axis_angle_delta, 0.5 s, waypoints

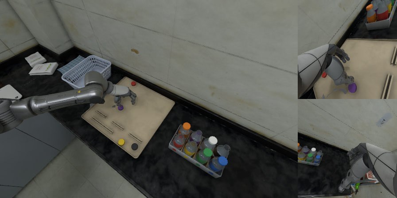R 631 -150 1207, 0 0 -100, 100 0 0, 104, tips 9 -10 133, 25 112 135, 7 113 135, -11 113 131. L 586 514 848, 0 -1 -100, -97 25 0, 57, tips 13 -14 134, 26 -88 136, 7 -88 135, -11 -44 71. Base. Camera 451 71 1470, 33 50 -80, 81 -58 -3

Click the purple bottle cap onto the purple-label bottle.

right position: 0.0 0.0 0.0; rotation: 0.94 0.26 -0.20 0.1
left position: -2.5 4.9 -2.4; rotation: 0.43 0.21 0.88 0.9; gripper: 5.8; thumb: 0.0 0.0 0.0; index: 0.0 0.1 0.0; middle: 0.0 0.0 0.0; ring: 0.0 0.0 -0.1
base: 0.0 0.0 0.0
